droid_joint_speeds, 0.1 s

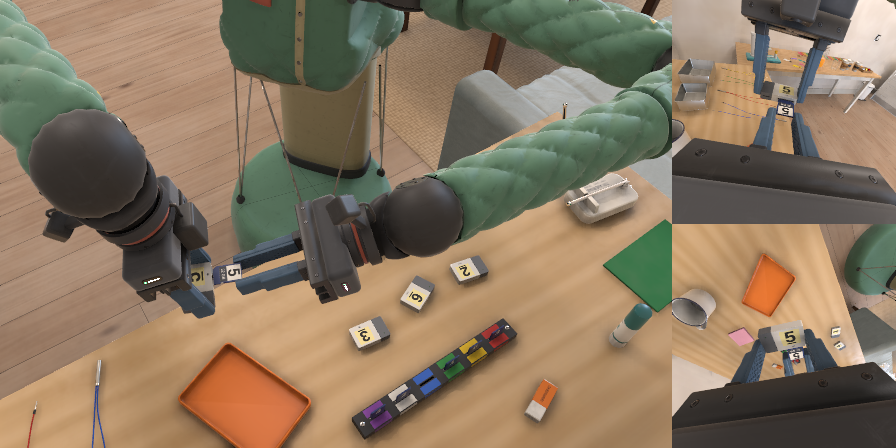R joints 110 4 -96 63 -57 88 -61, 854 209 1068, -13 23 -97, -86 -50 0, 54. L joints 108 66 -102 109 142 -24 133, 818 248 1055, 49 -83 -26, -86 -51 -1, 23. Torso joints 479. Camera 1123 455 1620, -57 -19 -80, -33 94 1

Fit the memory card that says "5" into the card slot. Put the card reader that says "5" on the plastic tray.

[0.00, 0.00, 0.00, 0.00, 0.00, 0.00, 0.00, 0.60, -0.01, -0.02, 0.00, -0.01, 0.00, 0.01, 0.00, 1.00, 0.000]
